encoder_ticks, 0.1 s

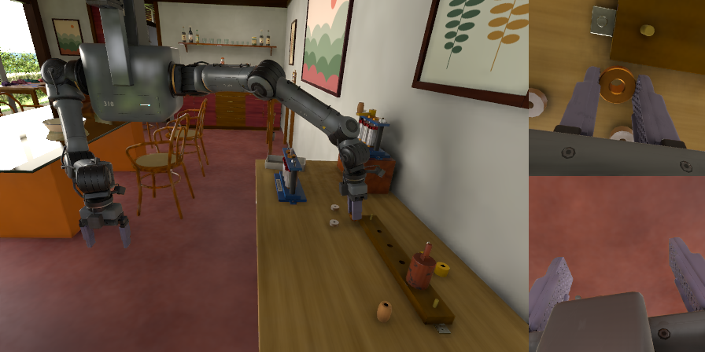R joints 21 -10 -40 84 21 -108 21, 461 42 783, 0 0 -100, 0 -100 0, 94. L joints 103 46 137 52 34 34 62, 366 812 840, 0 17 -98, 100 -1 0, 33. Torso joints 374. Base. Camera 1138 466 1303, -92 4 -40, 3 100 4
2288,1937,1597,3008,2283,822,2281,94,3215,2572,3602,2642,2434,2437,2756,33,374,0,0,2048

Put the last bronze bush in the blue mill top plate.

2287,1938,1596,3010,2283,820,2281,94,3278,2506,3474,2769,2516,2357,2701,21,374,0,0,2048
